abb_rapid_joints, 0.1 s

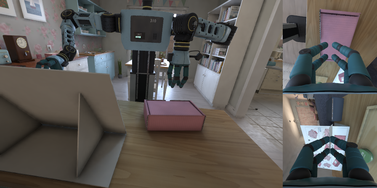R joints 69 110 -113 126 -47 -31 -50, 430 -464 165, 93 -12 -36, -36 4 -93, 0, tips 18 -6 130, 19 6 130, -19 6 131, -19 -6 131. L joints 77 35 -80 97 80 -94 -113, 477 116 168, 0 0 -100, 99 11 0, 9, tips 19 13 131, 19 -12 131, -19 -12 131, -19 12 131. Torso joints 757. Base. Camera 984 -50 323, -92 4 -38, 2 100 5
T_ROB_R: MoveAbsJ [69.2,110.2,-113.2,126.5,-47.5,-31.0,-50.1], vmax, fine, tool0;
T_ROB_R: g_MoveTo 0.0;
T_ROB_R: Set_thumb [18.4,-5.9,129.9];
T_ROB_R: Set_index [18.6,5.9,130.3];
T_ROB_R: Set_middle [-18.6,5.8,130.8];
T_ROB_R: Set_ring [-18.6,-6.0,130.8];
T_ROB_L: MoveAbsJ [77.1,34.6,-80.4,97.1,79.7,-93.7,-112.6], vmax, fine, tool0;
T_ROB_L: g_MoveTo 8.6;
T_ROB_L: Set_thumb [18.6,12.7,131.3];
T_ROB_L: Set_index [18.6,-12.0,130.7];
T_ROB_L: Set_middle [-18.6,-12.2,131.1];
T_ROB_L: Set_ring [-18.6,12.2,130.8];
Set_torso [757.0];
Set_base [0.0,0.0,0.0];

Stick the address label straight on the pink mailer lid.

T_ROB_R: MoveAbsJ [64.6,101.0,-108.5,137.0,-29.9,-44.1,-67.7], vmax, fine, tool0;
T_ROB_R: Set_thumb [18.4,0.5,127.6];
T_ROB_R: Set_index [18.6,-4.3,125.6];
T_ROB_R: Set_middle [-18.6,-5.9,125.0];
T_ROB_R: Set_ring [-18.6,6.2,125.0];
T_ROB_L: MoveAbsJ [77.2,31.5,-80.8,91.5,79.2,-93.0,-115.9], vmax, fine, tool0;
T_ROB_L: g_MoveTo 8.8;
T_ROB_L: Set_thumb [18.6,12.2,130.7];
T_ROB_L: Set_index [18.6,-12.1,130.8];
T_ROB_L: Set_middle [-18.6,-12.5,131.2];
T_ROB_L: Set_ring [-18.6,12.8,130.9];
Set_base [0.0,-0.1,0.0];
